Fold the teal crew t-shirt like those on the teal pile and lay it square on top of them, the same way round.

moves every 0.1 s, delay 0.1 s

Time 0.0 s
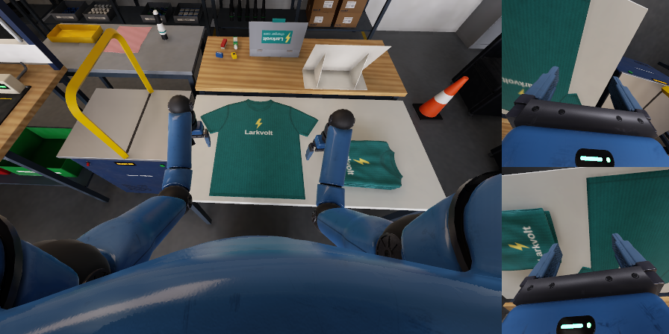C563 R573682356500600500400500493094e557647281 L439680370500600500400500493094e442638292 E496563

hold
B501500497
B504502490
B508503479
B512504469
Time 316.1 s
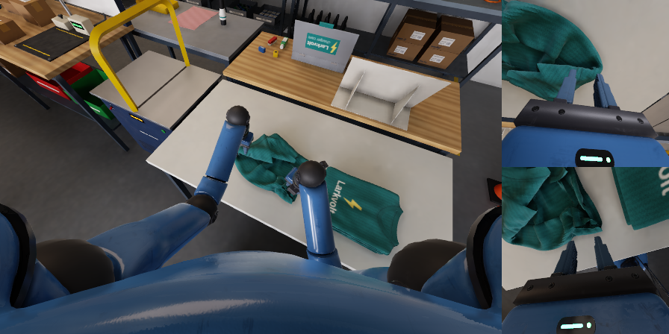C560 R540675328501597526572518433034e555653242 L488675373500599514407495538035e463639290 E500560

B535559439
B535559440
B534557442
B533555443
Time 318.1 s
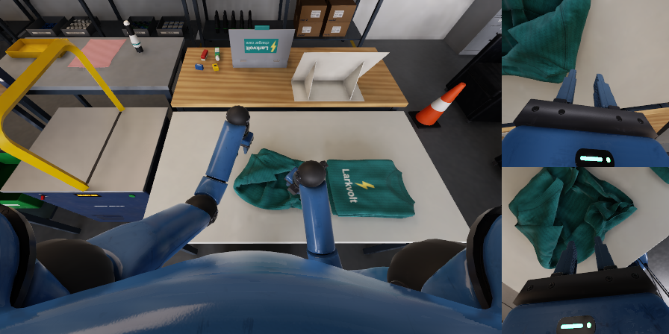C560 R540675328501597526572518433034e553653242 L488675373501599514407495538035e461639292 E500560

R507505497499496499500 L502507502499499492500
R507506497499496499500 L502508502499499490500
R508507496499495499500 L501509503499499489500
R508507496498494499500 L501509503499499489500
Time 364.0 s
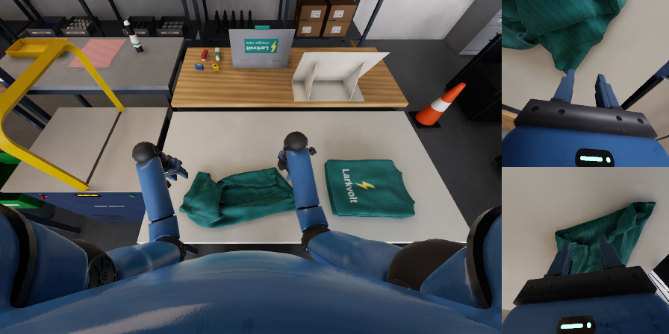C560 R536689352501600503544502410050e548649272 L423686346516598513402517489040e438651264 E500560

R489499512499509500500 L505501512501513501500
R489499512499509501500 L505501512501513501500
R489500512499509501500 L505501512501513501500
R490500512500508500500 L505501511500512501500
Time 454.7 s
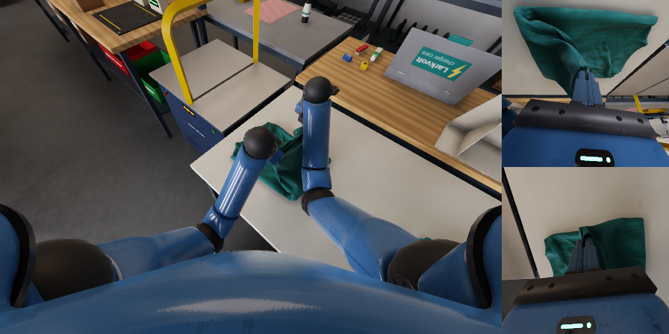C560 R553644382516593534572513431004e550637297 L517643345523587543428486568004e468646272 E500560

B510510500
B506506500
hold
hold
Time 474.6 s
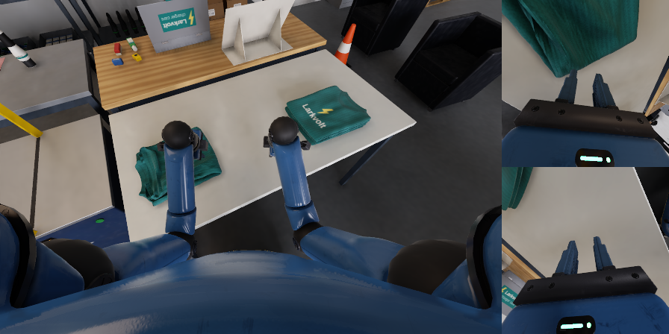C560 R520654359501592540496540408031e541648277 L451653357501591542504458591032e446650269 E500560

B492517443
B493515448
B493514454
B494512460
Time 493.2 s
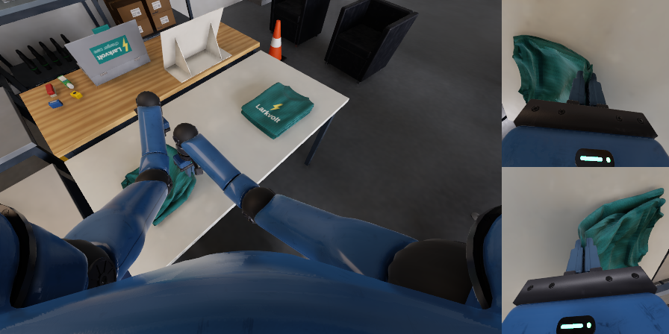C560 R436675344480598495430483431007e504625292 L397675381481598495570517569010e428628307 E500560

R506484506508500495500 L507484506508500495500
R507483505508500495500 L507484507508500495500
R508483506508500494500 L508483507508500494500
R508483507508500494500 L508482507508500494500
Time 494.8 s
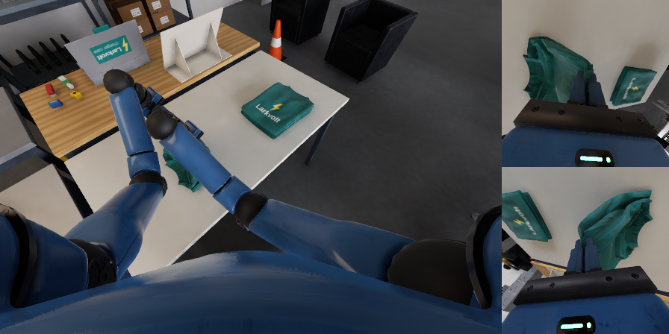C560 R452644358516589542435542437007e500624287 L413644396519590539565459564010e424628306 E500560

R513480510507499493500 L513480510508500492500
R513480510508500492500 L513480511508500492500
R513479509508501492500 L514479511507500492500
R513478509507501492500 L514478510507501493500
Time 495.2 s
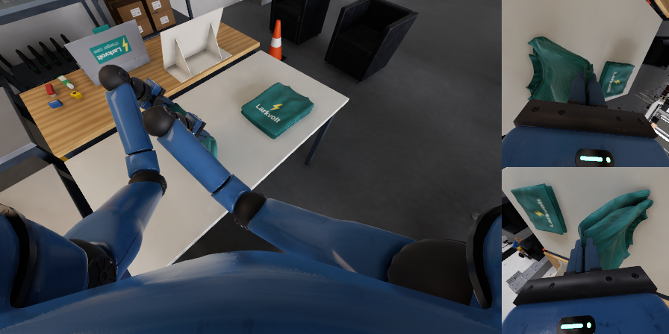C560 R458635362525582552441555441007e499623288 L419635401529582549559444559009e424627307 E500560

R514478509507501492500 L515478509508501492500
R515479509507501492500 L515479509508500492500
R516479509507501492500 L515479510507500492500
R516479509506501492500 L516479510507501492500
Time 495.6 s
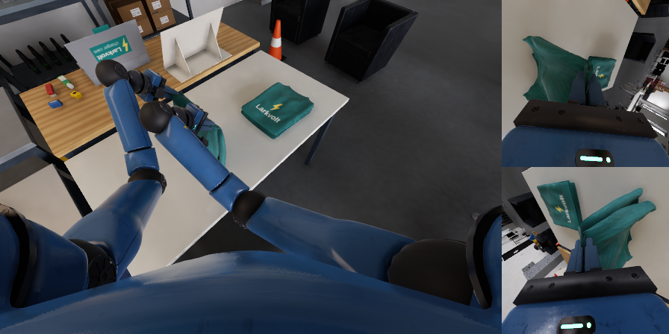C560 R464626367535573559447567449007e498622288 L425626405538573557552432552009e424626308 E500560

R516480510506501492500 L517480510506501493500
R517481510506501493500 L517481510506500494500
R518483510505502493500 L517482510506500494500
R518484511504502494500 L518483511506500494500
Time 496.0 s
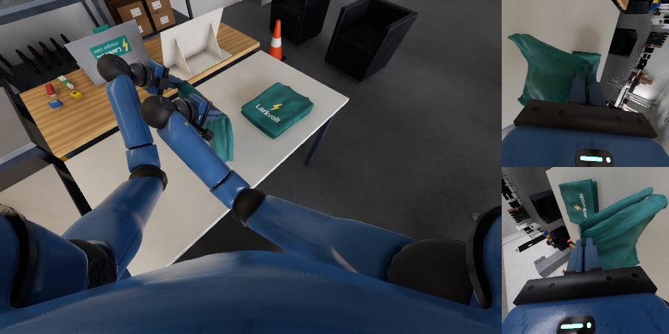C560 R471617371544563565455577456007e499621290 L433617410546563563545423545009e425625309 E500560

R519485511504501494500 L519485512505500495500
R520486511504501495500 L520486512504500496500
R521486512504502495500 L522486512504500496500
R522486512504502495500 L523486512505500496500
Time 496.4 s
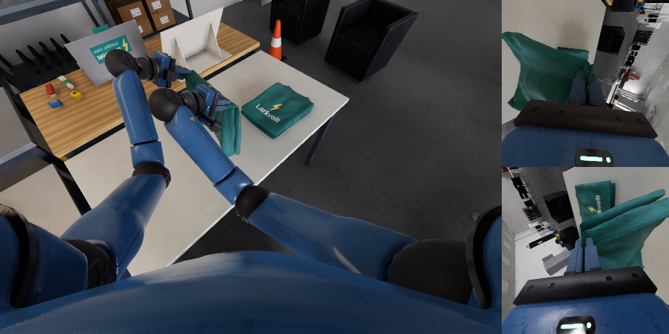C560 R480611376550555567460583461007e500621292 L441610415550555567539417539009e428623312 E500560

R523487513504501495500 L522487512504500496500
R523488513503501496500 L522488512503500496500
R523490513503502497500 L523489513503500497500
R523491512502502496500 L523491513503500497500
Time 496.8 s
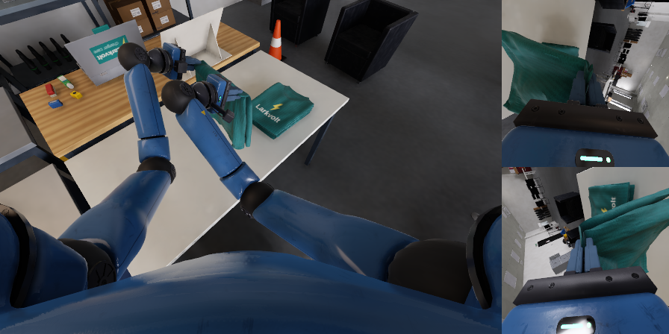C560 R489605382555548568465587466007e504622295 L451605421553548570534413534009e432621314 E500560

R523492512502501497500 L523492513503500498500
R523493513502501498500 L522493513503499498500
R523494513501502498500 L522493512
R521495512501502498500 L521495512501500499500
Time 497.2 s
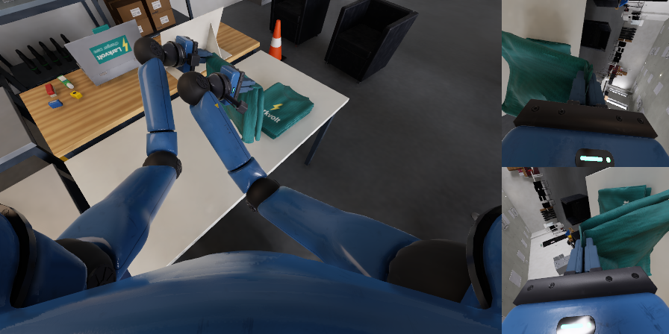C560 R500602388558544568468589469007e508622298 L461602427554544572532410531009e437618317 E500560

R520496512501501498500 L521496513501500499500
R521496512501501498500 L520496513502500498500
R520496512 L520496512
R520496512500501499500 L520496512
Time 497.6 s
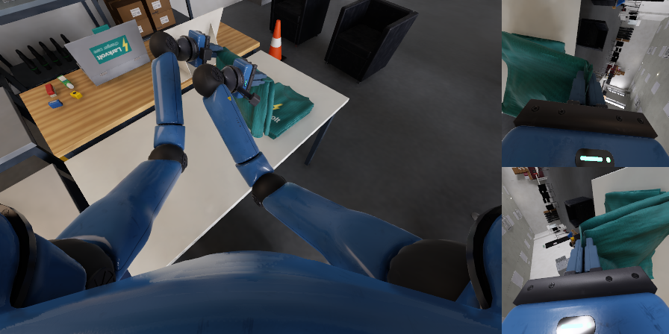C560 R509600394561542567470591470007e512622302 L471600433555542572530409530009e441614321 E500560

R520496512500502499500 L520496512
R519497512501502498500 L518497511501501499500
R518498511 L518497511
R517498511500501499500 L517498511
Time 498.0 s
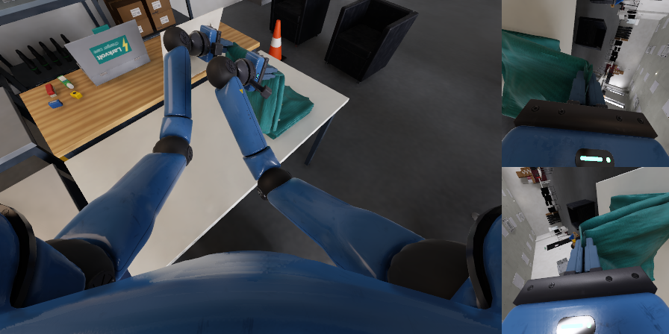C560 R518599400563541566470591471007e515620305 L479599439556541572530409529009e445609324 E500560

R517498510 L517498510
R517498510500501499500 L516498510
R516499509 L515498510500500499500
R514499508 L514498509
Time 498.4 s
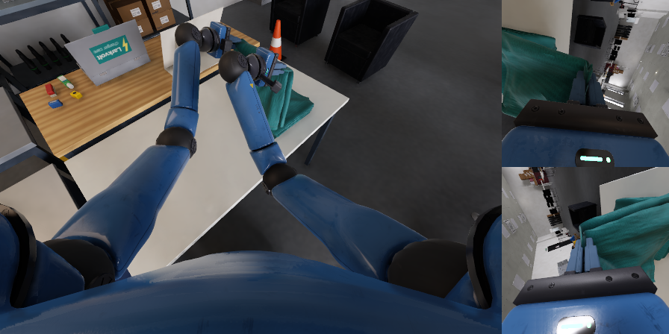C560 R526599405565541564471591471007e519619308 L487598444556541572530409529009e449603327 E500560

R509499505 L508499505
R502499501501501500500
hold
hold
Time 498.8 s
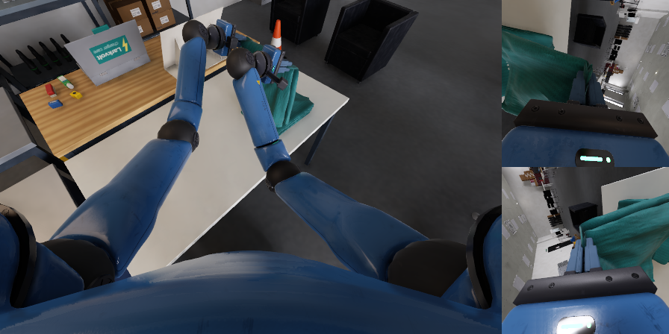C560 R530599407565541564471591472007e520619309 L491598446557541572529409529009e451600328 E500560

R500498499500500499500
hold
L501499499
L501499499
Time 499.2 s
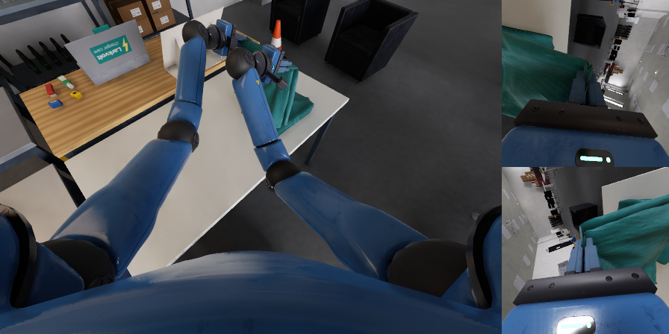C560 R530598407565541564471591472007e521619310 L491598446557541572529409529009e451600329 E500560

L501499499
hold
hold
hold
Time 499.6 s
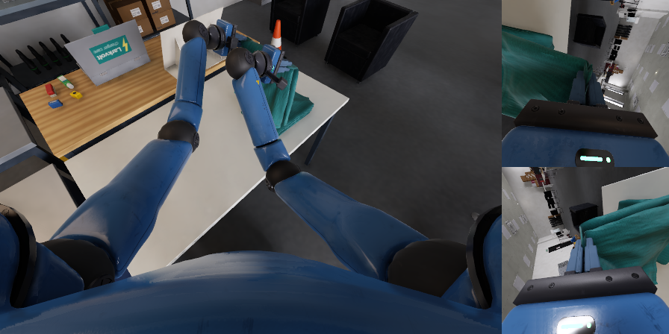C560 R530598407565541564471591472007e521619310 L491598446557541572529409529009e451600328 E500560

hold
hold
hold
R500500499500500500500
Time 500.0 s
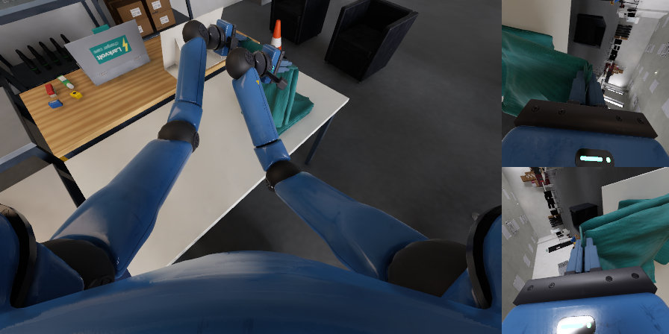C560 R530598407565541564471591472007e521619310 L491598446557541572529409529009e451600328 E500560

hold
hold
hold
hold
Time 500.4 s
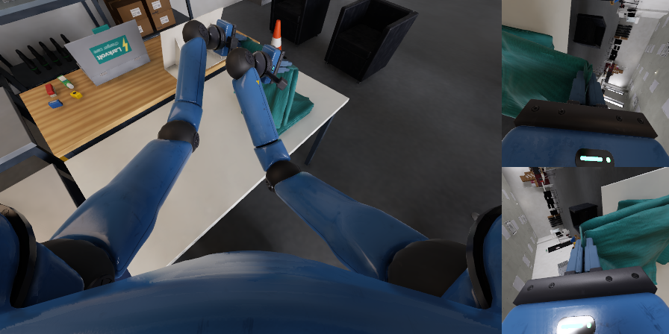C560 R530599407565541564471591471007e521619310 L491598446557541572529409529009e451600328 E500560

hold
hold
hold
hold
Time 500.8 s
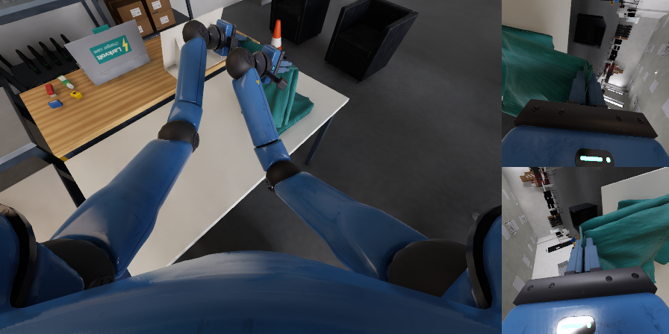C560 R530599407565541564471591471007e521619310 L491598446557541572529409529009e451600328 E500560

hold
hold
hold
hold
hold
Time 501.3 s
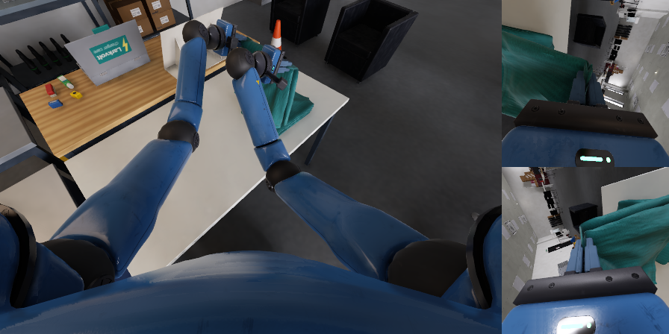C560 R530599407565541564471591471007e521619310 L491598446557541572529409529009e451600328 E500560

B502499500
B505496500
B508493500
B510490500
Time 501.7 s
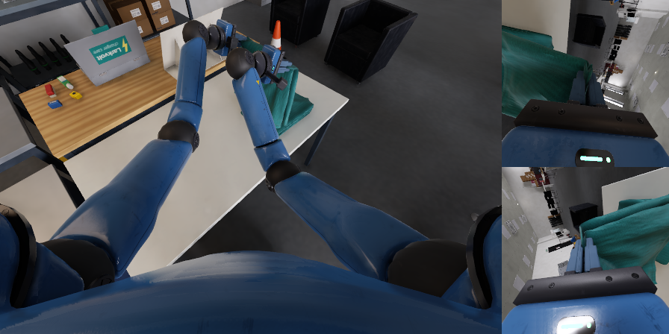C560 R530598407565541564471591471007e521619310 L491598446557540572529409529009e452600329 E500560

B513488500
B516485500
R501499500 B519483500
B521482500
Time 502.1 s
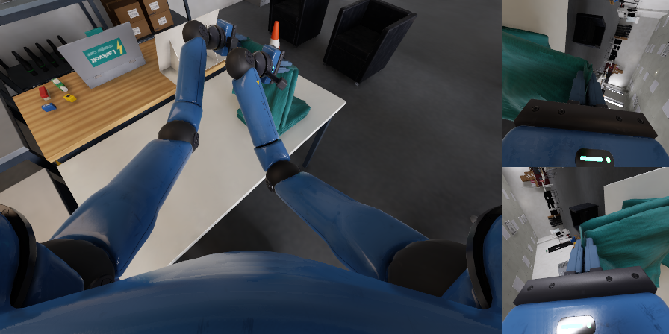C560 R530599407565541564471591471007e520619309 L491598446557541572529409529009e450600328 E500560

B523480501
B525478501
B526477500
B527476500
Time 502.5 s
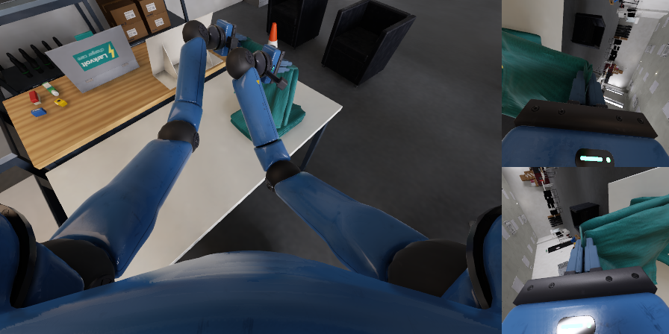C560 R530598407565541564471591471007e520619308 L491598446557541572529409529009e450600327 E500560

B528474500
B529474501
B530474501
B530473500
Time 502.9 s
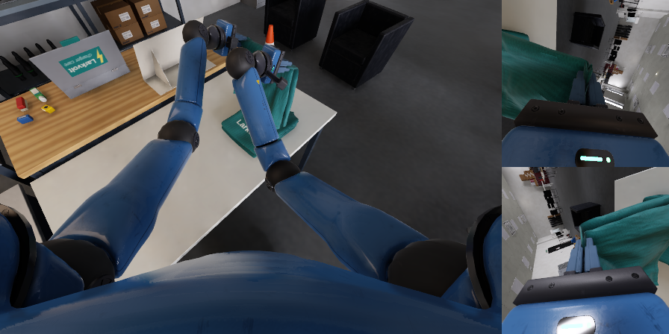C560 R530598407565541564471591471007e519619308 L491598446557541572529409529009e450600327 E500560

B530473500
B529474501
B529475501
B528476500
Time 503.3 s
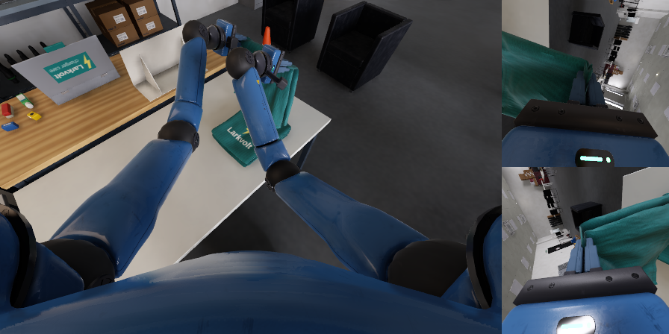C560 R530599407565541564471591471007e519619308 L491598446557541572529409529009e450600327 E500560

B526477500
B524478500
B522480501
B520482500
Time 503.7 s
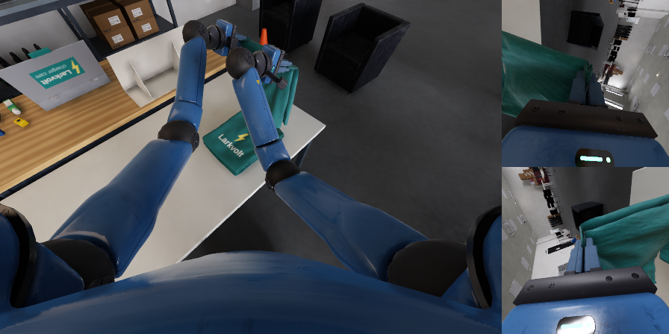C560 R530599407565541564471591471007e519619308 L491598446557541572529409529009e450600327 E500560

B518483500
B516486500
B514489501
B511491500
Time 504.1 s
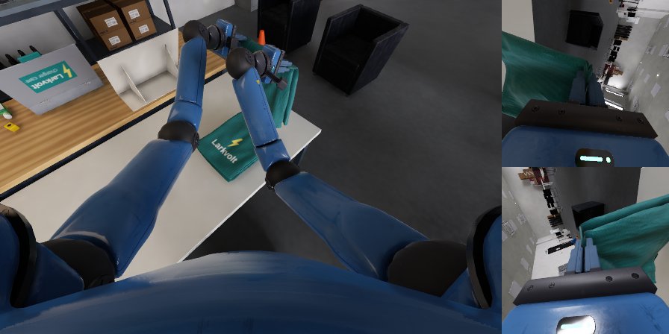C560 R529599407565541564471591471007e520619309 L491598446557541572529409529009e450600327 E500560

B507493500
B504496500
hold
hold
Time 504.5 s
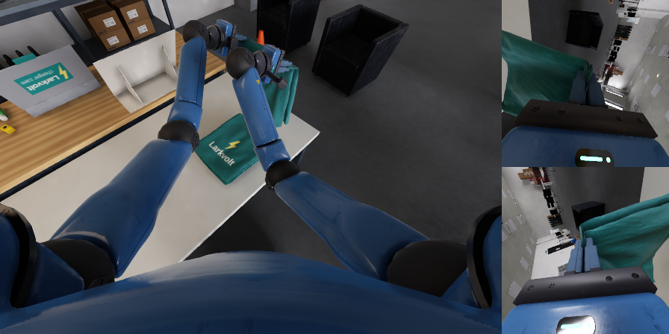C560 R530599407565541564471591471007e520619309 L491598446557541572529409529009e451600328 E500560

hold
hold
hold
hold
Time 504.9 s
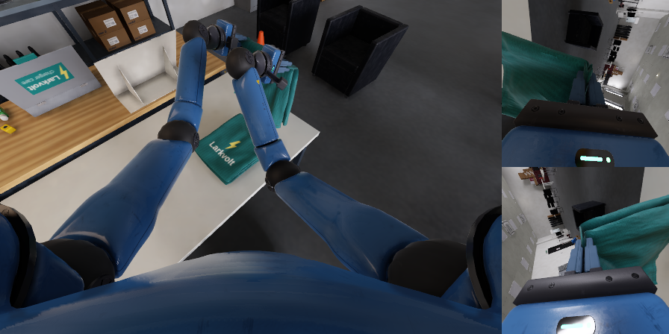C560 R530598407565541564471591471007e521619310 L491598446557541572529409529009e452600329 E500560

hold
hold
hold
hold
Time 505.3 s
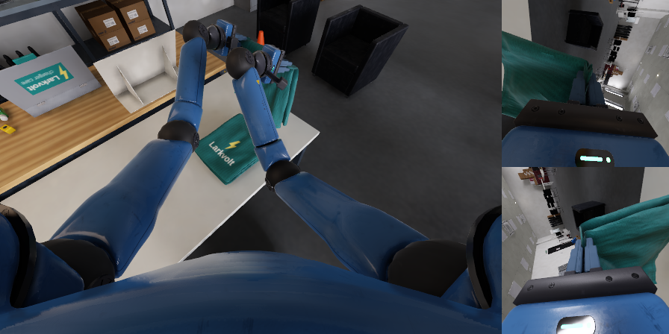C560 R530599407565541564471591471007e521619310 L491598446557541572529409529009e451600328 E500560

hold
hold
hold
hold
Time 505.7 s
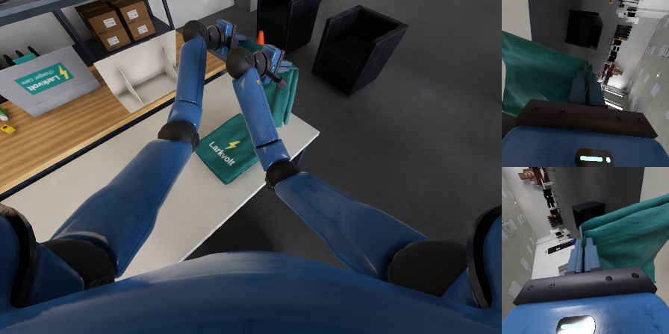C560 R530599407565541564471591471007e521619310 L491598446557541572529409529009e451600328 E500560

hold
hold
hold
hold
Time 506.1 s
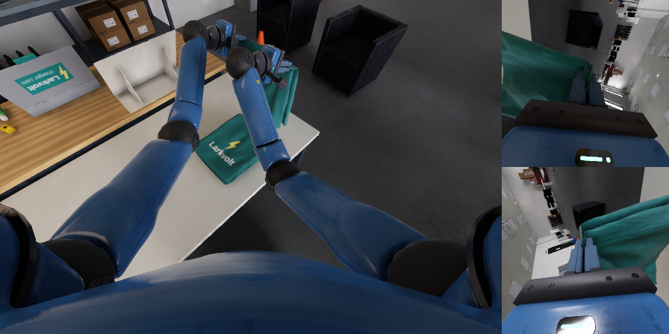C560 R530599407565541564471591471007e521619310 L491598446557541572529409529009e451600328 E500560

hold
hold
hold
R503503501 L502503500
R507506504 L505508502
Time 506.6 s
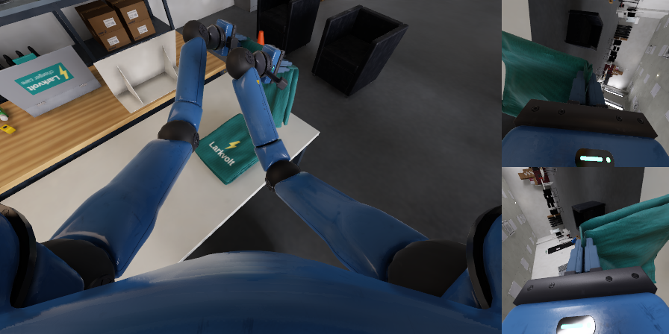C560 R530599407565541564471591471007e521619310 L491598446557541572529409529009e451600328 E500560

R509508505 L506510503501499500500
R508509505 L506509503
R507509505 L506510502501499500500
R507509504 L505510502
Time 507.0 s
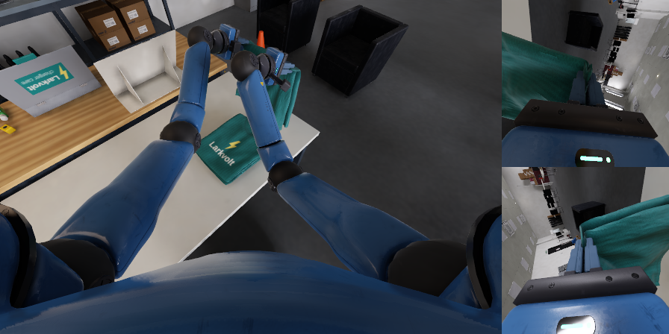C560 R533602409565541564471591471007e523620310 L493602447556541572529409529009e453600328 E500560

R507509504 L504511502
R507509504 L504511502500499500500
R507510504 L505511502
R506511503 L504512502501499500500
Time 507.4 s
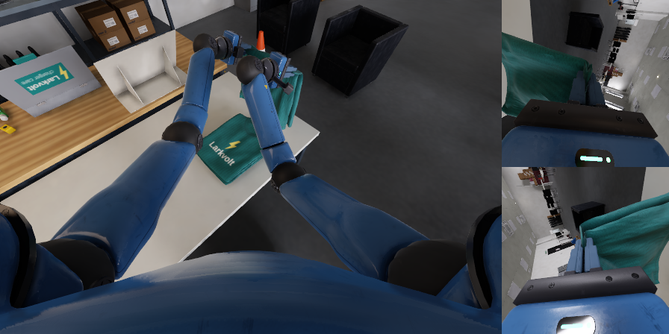C560 R536607411565541564471591471007e525621310 L496608449555540573529409529009e454600328 E500560

R505511502 L503512501
R504511502 L503513500
R502511501 L502513501501499500500
R501512500 L501514501
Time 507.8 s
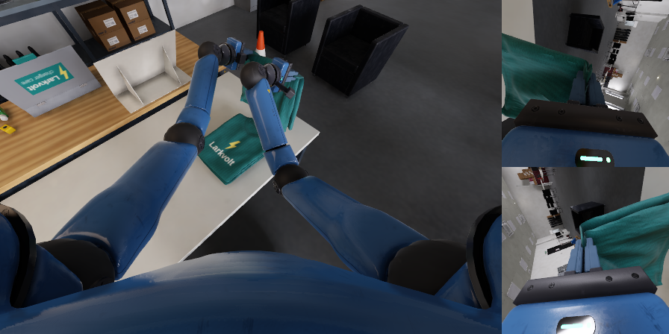C560 R538612413565541564471591471007e527623309 L497614449554540574529409528009e455601327 E500560

R501513500 L500514500500499500500
R501513500 L500515499
R500514500500500500500 L500516500500499501500
R500515500499500501500 L500517500
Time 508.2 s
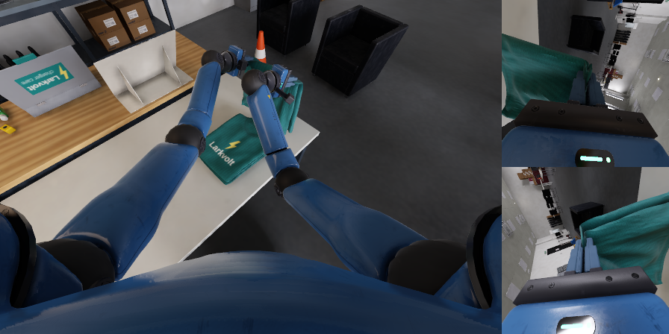C560 R539618413565541564471591471007e528625307 L498620450553540574529409529009e455602327 E500560

R500514500 L500515500500499501500
R500513500 L500515499
R500512499499500501500 L500514499499500501500
R500511498 L500512499
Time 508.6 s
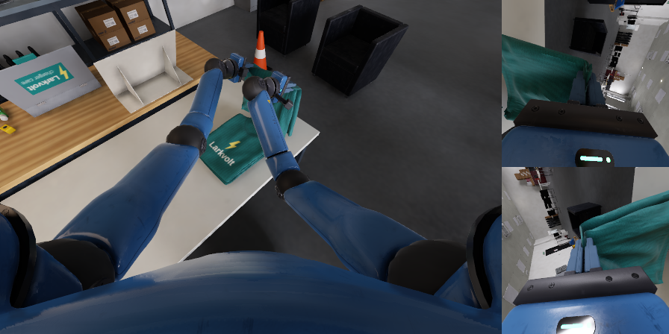C560 R539624414565542563470591470007e528626306 L498628450552542575530409530009e456602327 E500560

R497510496 L498509497499500500500
R493510493499500501500 L495509494499501500500
R489508489 L492508492499501501500
R487507487499500501500 L489507490499502501500
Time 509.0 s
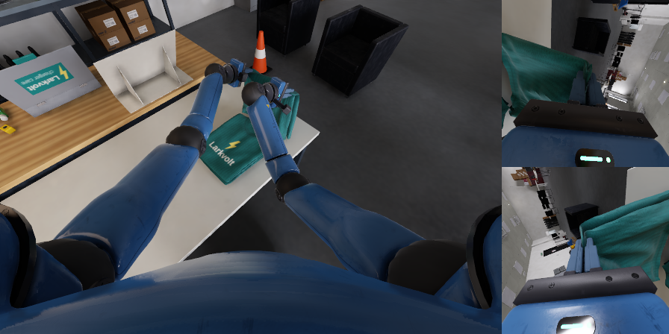C560 R537630412564545562468589468007e528627304 L497633449552544573532411531009e455603326 E500560

R487506486 L489506489499502500500
R487505486499500501500 L490505489499501500500
R488504488 L490504490498501500500
R489504488499501501500 L490502490498501500500
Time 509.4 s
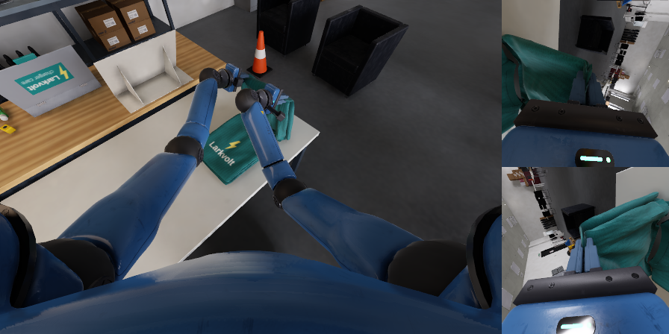C560 R532633406563547562467588467007e527630301 L492636444553546571533412533009e453610323 E500560

R489503488 L490502490499502500500
R488502488499500501500 L490502490499502501500
R488502488 L490501489
R488502488499500501500 L489501489499501500500
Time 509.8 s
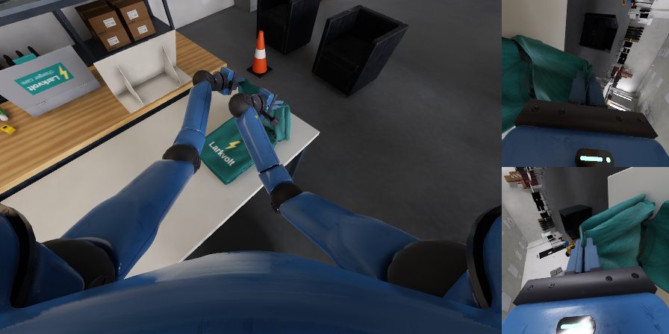C560 R526635401562549561465587466007e525631298 L488638440554549569535413534009e450615320 E500560

R488502488499500501500 L489502489498501500500
R488502489499500501500 L490501490498501501500
R489503489499500501500 L490501490
R489502489499500501500 L490501490499501500500
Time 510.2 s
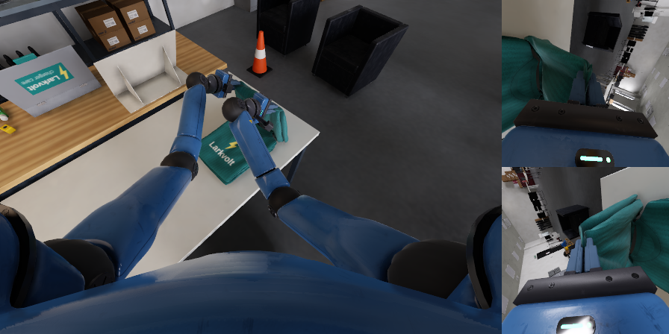C560 R521636396562551560464586464007e523632296 L483638435554551567537414536009e447619317 E500560

R490502489499500501500 L490503490499501500500
R490503489499500501500 L490502490499501501500
R489504489 L491503490498501501500
R490504489499500501500 L491503491
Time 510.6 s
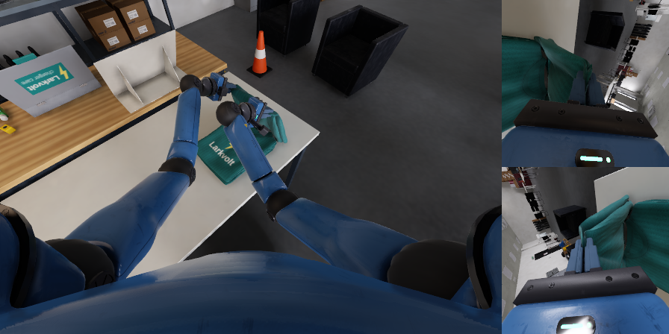C560 R516637391561553559462585463007e521633293 L478640431555553565538415537009e445623314 E500560

R490504490 L491504491
R490505490499500501500 L491504490499501501500
R491505490 L491504491
R491504491499501501500 L491504491499500500500
